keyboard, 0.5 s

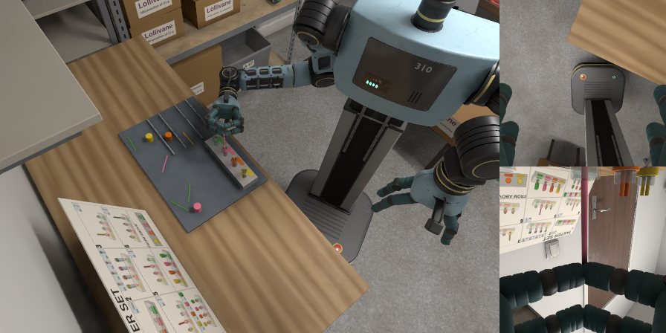R -45 819 618, -6 0 -100, 100 0 -6, 0, tips 19 -4 108, 19 6 109, -19 5 108, -19 -5 108. L 334 594 270, 0 100 0, -88 0 47, 112, tips 19 66 131, 19 -66 131, -19 -66 131, -19 66 131. Base. Camera 965, 3 85 53, 100 -4 0

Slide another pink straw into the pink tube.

R> f13
